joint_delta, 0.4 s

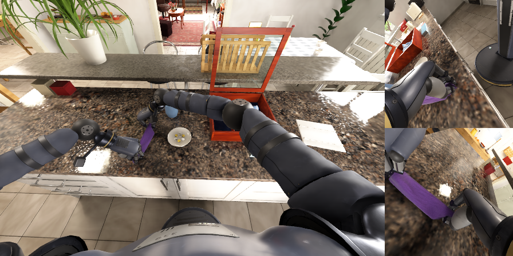R joints 76 -5 -92 51 99 -47 -33, 568 179 14, 0 1 -100, 15 99 1, 0, tips 16 29 124, 23 43 123, 6 42 123, -10 43 56, -22 42 51. L joints 50 67 -67 114 104 -63 -64, 387 213 16, 0 -1 -100, 15 99 -1, 0, tips 14 -34 125, 25 -47 124, 3 -47 126, -10 -43 56, -22 -42 51. Torso joints 752. Base. Head -6 52. Camera 124 -8 547, 62 -6 -78, -10 -100 0

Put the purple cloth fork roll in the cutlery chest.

R505503503508499496506500t501516495i497496498m499496498r500500500l500499500 L505503505506505494506500t504475491i495509496m502510494r500500500l500500500
